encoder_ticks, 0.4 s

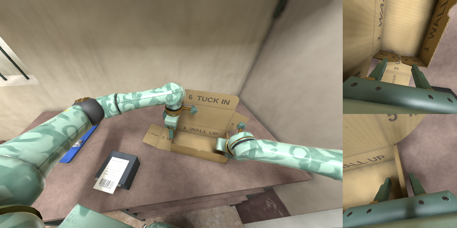R joints 83 38 -102 116 63 -89 115, 494 -142 890, 53 -1 -85, 1 -100 1, 46. L joints 78 27 -77 93 113 -116 13, 492 107 934, -1 -2 -100, -100 -1 1, 63. Torso joints 335. Base. Head 15 43. Camera 146 22 1376, 70 20 -68, 27 -96 0
2987,2482,887,3369,2768,1038,3358,46,2938,2351,1169,3105,3331,733,2192,63,335,0,0,2048,2224,2538

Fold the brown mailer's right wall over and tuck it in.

2992,2477,886,3372,2768,1038,3367,46,2923,2348,1166,3102,3313,741,2185,64,334,0,0,2048,2225,2538
